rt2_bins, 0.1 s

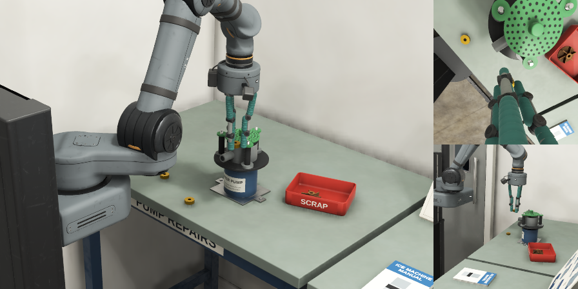R 506 -37 185, -1 1 -100, 98 18 -1, 23. Base. Camera -686 -1116 912, 66 63 -42, 70 -72 2

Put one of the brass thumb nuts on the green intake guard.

0 138 129 133 128 127 168 228 128 128 128
